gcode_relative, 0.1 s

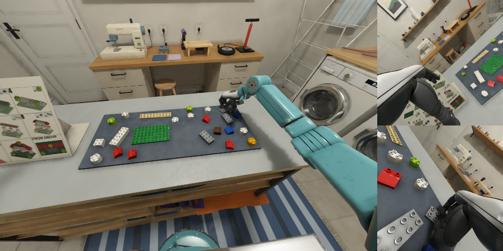R 672 -275 871, 1 1 -100, 89 45 1, 7, tips 17 31 107, 18 62 108, 6 43 68. L 383 406 1234, 0 0 -100, -100 0 0, 96, tips 15 12 123, 21 -106 124, 4 -106 125. Base. Head -7 47. Camera 165 -10 1317, 68 -8 -73, -12 -99 0

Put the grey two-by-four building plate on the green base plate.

T1 G91 G1 X0.1 Y1.0 Z8.0 A0.0 B0.0 C0.0 S0.0
